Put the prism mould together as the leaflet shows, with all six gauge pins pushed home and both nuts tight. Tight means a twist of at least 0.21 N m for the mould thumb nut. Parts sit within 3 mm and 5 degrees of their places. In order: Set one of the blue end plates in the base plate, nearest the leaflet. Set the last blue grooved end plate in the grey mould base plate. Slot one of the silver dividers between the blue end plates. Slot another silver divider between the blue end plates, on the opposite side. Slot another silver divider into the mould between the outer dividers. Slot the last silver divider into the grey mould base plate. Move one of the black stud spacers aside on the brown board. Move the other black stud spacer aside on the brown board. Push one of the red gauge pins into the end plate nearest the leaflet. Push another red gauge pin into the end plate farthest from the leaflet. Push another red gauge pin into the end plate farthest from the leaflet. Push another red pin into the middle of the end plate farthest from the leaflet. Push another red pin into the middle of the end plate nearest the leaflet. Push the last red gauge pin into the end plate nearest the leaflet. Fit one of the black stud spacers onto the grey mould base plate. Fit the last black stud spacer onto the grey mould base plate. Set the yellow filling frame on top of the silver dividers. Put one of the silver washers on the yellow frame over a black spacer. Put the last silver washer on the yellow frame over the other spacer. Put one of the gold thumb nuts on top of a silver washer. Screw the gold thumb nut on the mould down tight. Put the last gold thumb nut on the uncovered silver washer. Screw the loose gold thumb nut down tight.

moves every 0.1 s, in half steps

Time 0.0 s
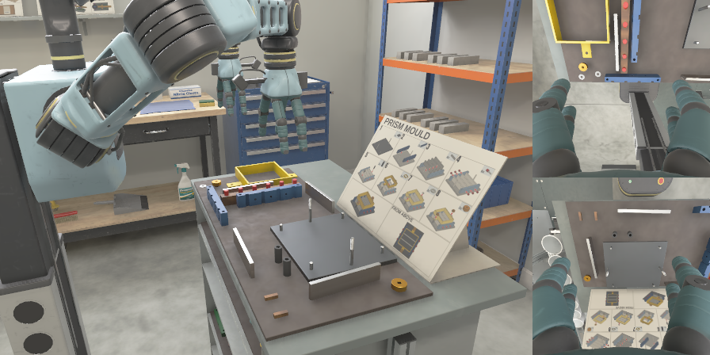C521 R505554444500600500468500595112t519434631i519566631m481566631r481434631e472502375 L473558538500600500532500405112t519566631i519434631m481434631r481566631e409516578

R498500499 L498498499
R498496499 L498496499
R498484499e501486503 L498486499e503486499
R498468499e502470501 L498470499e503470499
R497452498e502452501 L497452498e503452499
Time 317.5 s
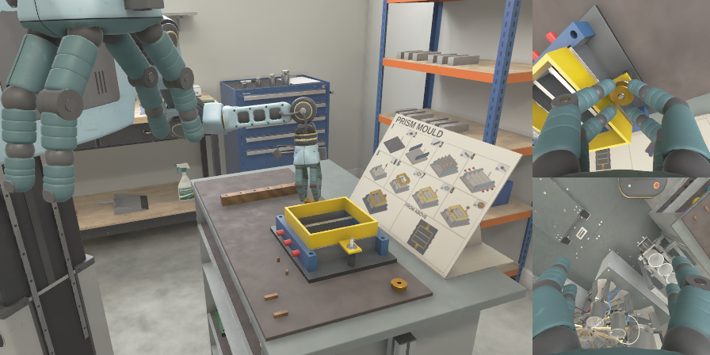C521 R471520322500600500546500589112t519434631i519566631m481566631r481434631e399471296 L525609495506598483516516597013t519514631i519486631m481486631r481514631e446557504

L500508496492344528500
L500514496492344528500e498524466
L500518496492344528500e498518473
L502520497490352527500
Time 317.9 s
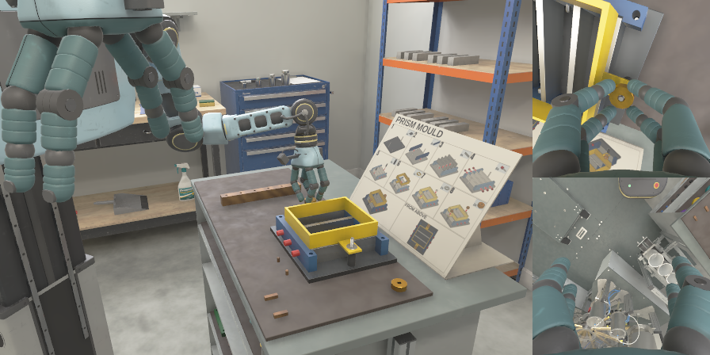C521 R471520322500600500546500589112t519434631i519566631m481566631r481434631e399471296 L525610494506598483435517574013t519514631i519486631m481486631r481514631e446563496

L501516498493392519500
L500510496495438511500
hold
Li500501500
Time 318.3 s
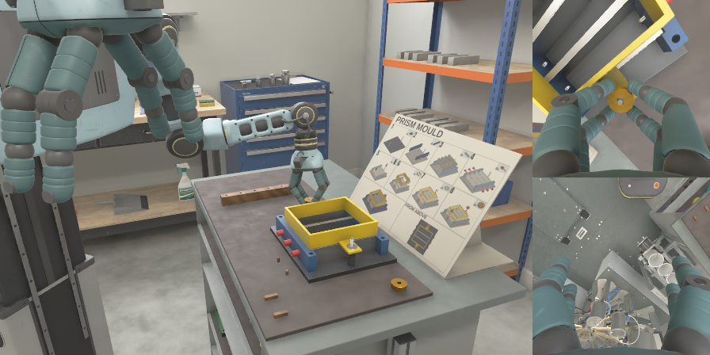C521 R471520322500600500546500589112t519434631i519566631m481566631r481434631e399471296 L525612494506598482407512535013t519514631i519485631m481486631r481514631e447565492

hold
hold
L502502497505548491500t500498500i500504499m500504499r500497499
L501502498508598484500t500493498i500511496m500511496r500490496
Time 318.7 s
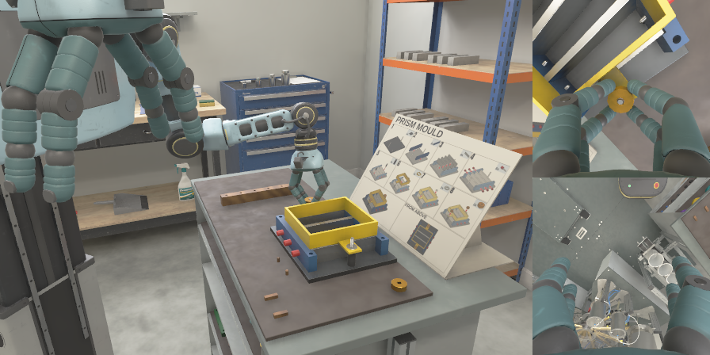C521 R471520322500600500546500589112t519434631i519566631m481566631r481434631e399471296 L525612494506598482408513538012t519514631i519486631m481487631r481514631e447565493

L501502498510638476500t500489495i500518492m500518492r500482492
L501502498510654473500t500486493i500522489m500521489r500478489
L501500498508658472500r500482491e494454560
L501500498508660472500t499491496i500518491m500517491r500484492
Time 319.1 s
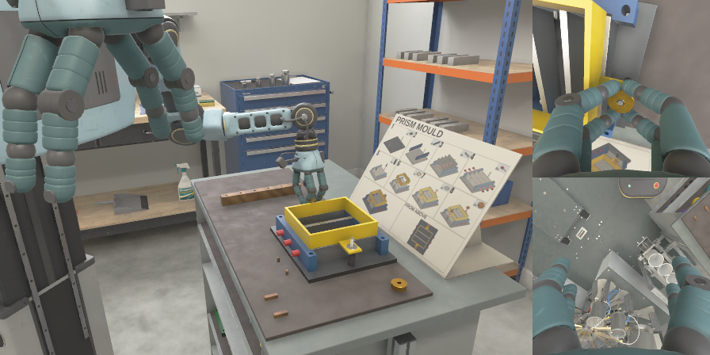C521 R471520322500600500546500589112t519434631i519566631m481566631r481434631e399471296 L525612494506598483464518591000t519507628i519491629m481493629r481507629e446559502

L501498498508660472500
L501498498511660471500i500517492
L501498498509660470500i500516492m500516491r500485492
L501498498509660470500t499494498i500515493m500515492r500486493e499454539
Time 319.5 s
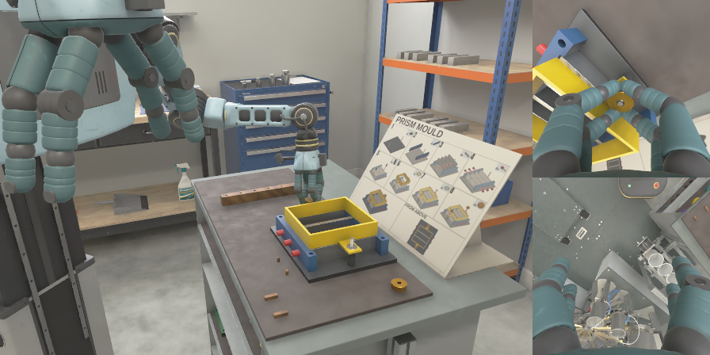C521 R471520322500600500546500589112t519434631i519566631m481566631r481434631e399471296 L525612494505598483549512586000t519506628i519492629m481493630r481507629e447551510

L501500498509660470500
L500500500507660469500i500514494m500514492r500486493
L500500500507660469500i500513494r500487493
L500500500507662469500t499495498i500512495m500513493r500487493
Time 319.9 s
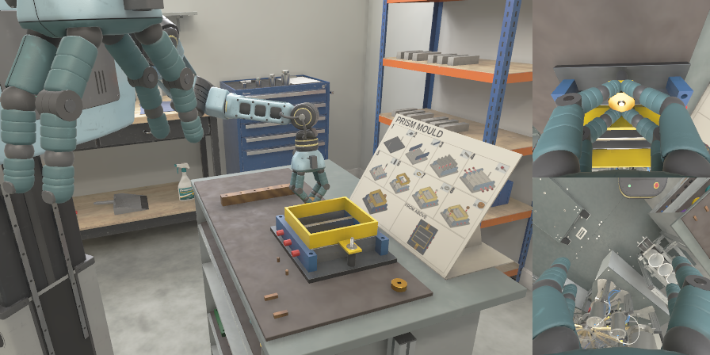C521 R471520322500600500546500589112t519434631i519566631m481566631r481434631e399471296 L525612494505598483598498517000t519507628i519493628m481493630r481508630e449544515

L503500499507662469500t499495499i500510496m500512494r500488494
L503500499508660472500t499496499i500509497m500511495e502466520
L503500499508660472500m500510495r500489495
L504500498508660472500i500507498m500508496r500490495
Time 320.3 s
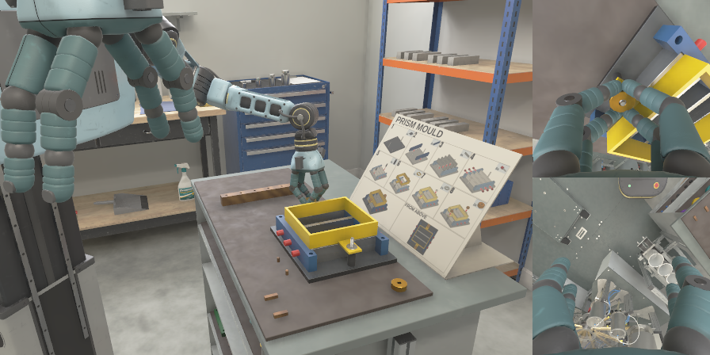C521 R471520322500600500546500589112t519434631i519566631m481566631r481434631e399471296 L524612494506598483582486444000t519508629i519493628m481494630r481509630e451538519

L504500498508660472500t499497499i500506498m500505497r500492496
L502500497508660472500t499497499i500504499m500503498r500493497
L502500497508660472500t499498500i500503500m500501499r500495498
L502500497508660472500t499499500i500502500r500496499
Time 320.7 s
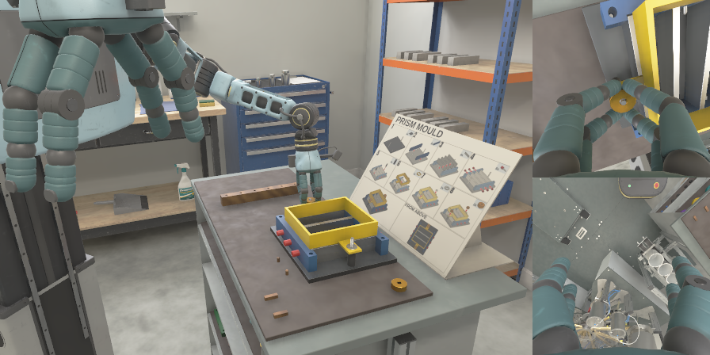C521 R471520322500600500546500589112t519434631i519566631m481566631r481434631e399471296 L525612495505598483495483401000t519509630i519492630m481495629r481509630e453532521

L500500496508660472500i500502500m500499501r500497499
L500502496509660470500i500501499m500498501r500498499
L500502496509660470500t499500500
L499502497508652472500i500501499m500497501r500499500
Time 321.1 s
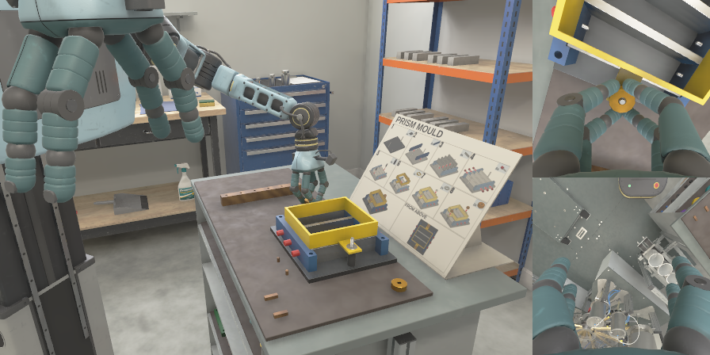C521 R471520322500600500546500589112t519434631i519566631m481566631r481434631e399471296 L525612495506598483420495441003t519509631i519490631m481494629r481509630e455528522

L499502497505612480500i500501500r500500501
L499502497502564489500m500498502
Lt499501500
Li500502499m500498501
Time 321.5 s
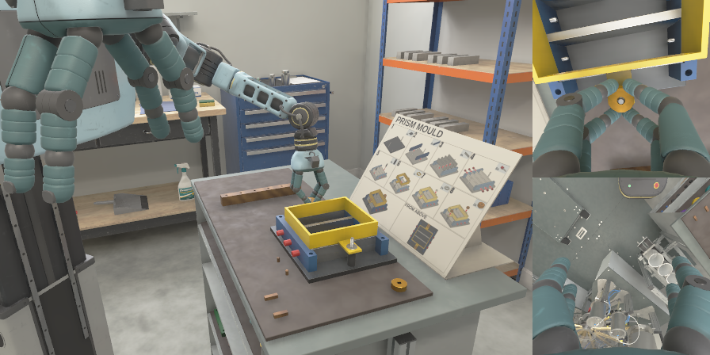C521 R471520322500600500546500589112t519434631i519566631m481566631r481434631e399471296 L525612495506598483401504485004t519509631i519489632m481493630r481509630e456526523

Lm500498501r500501500
Li500501499
L502500497499494502500t499501500m500497501
L502496497498482503500t499502500i500500499m500496501r500503501
L502490497498452508500t499504500i500498499m500494501r500505501e478520498
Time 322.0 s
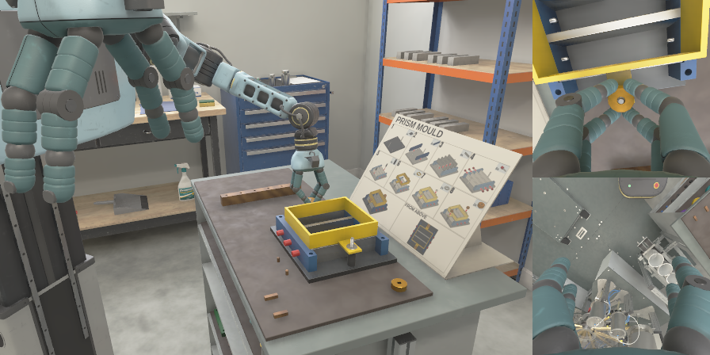C521 R471520322500600500546500589112t519434631i519566631m481566631r481434631e399471296 L525612495506598483401503484006t519510631i519488632m481492630r481509630e456526523

L502484497495412516500e465540492
L502482497494376522500t499503500i500498500m500495501r500505501e462548489
L500490496491354525500e468546487
L500496496490346527500t500501500i500499500
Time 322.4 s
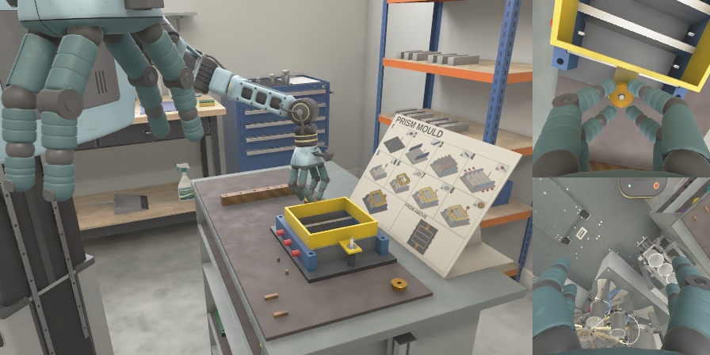C521 R471520322500600500546500589112t519434631i519566631m481566631r481434631e399471296 L525609495506598483419495442012t518514631i519486631m481486631r481514631e452532521

L500502496490344527500r500500499
L500502496490344527500t500499500m500501500r500499500
L502502497492344528500m500501500
L500502496491344530500
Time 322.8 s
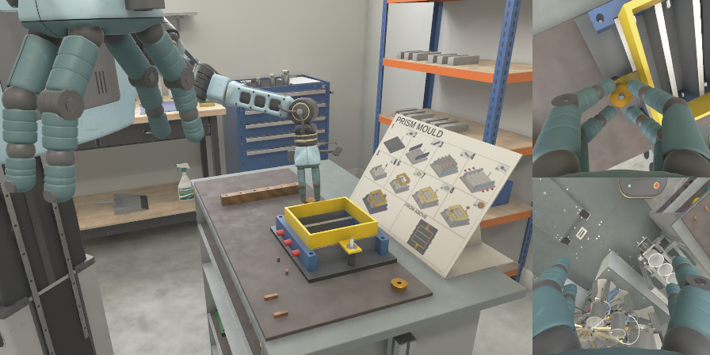C521 R471520322500600500546500589112t519434631i519566631m481566631r481434631e399471296 L525609495506598482503482402012t518514631i519486631m481486631r481514631e450537519

L503502495492344528500
L500502496490344527500
L500502496492344528500
L500502496490344527500
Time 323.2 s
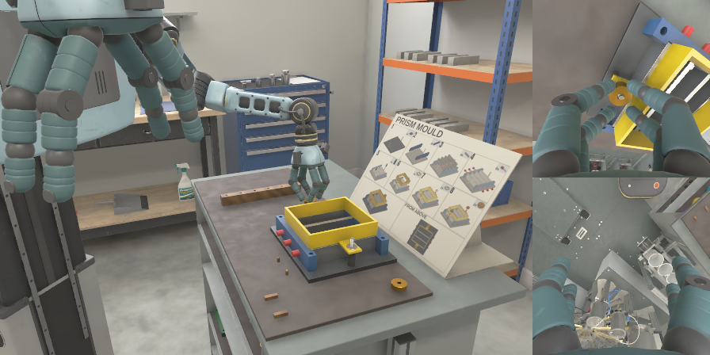C521 R471520322500600500546500589112t519434631i519566631m481566631r481434631e399471296 L525609495506598482578484440012t518514631i519486631m481486631r481514631e449542517

L500504496491342530500m500499500
L502502497492342528500
L503502495492344528500
L502502497492344528500
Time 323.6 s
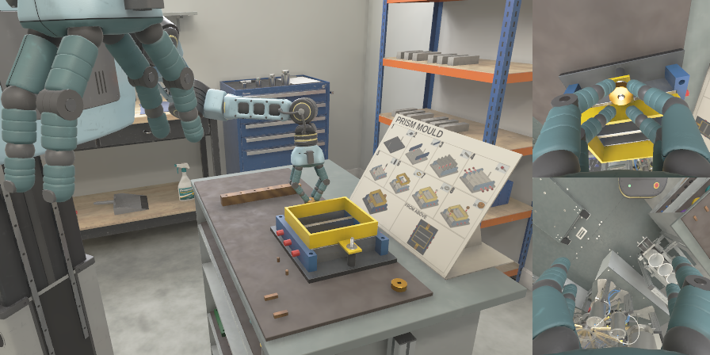C521 R471520322500600500546500589112t519434631i519566631m481566631r481434631e399471296 L525609495506598483598498522012t518514631i519486631m481486631r481514631e447548513

L500502496492344528500
L500502496489344529500
L500502496490344527500e491546454
L500502496490344527500
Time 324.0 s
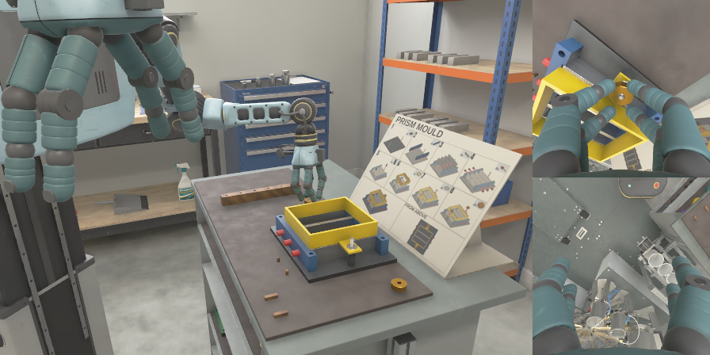C521 R471520322500600500546500589112t519434631i519566631m481566631r481434631e399471296 L525609495506598482547513587012t518514631i519486631m481486631r481514631e446554507

L500502496491344530500
L500506496491344530500
L500510496491344530500e501530461
L502516497492344528500e499520471
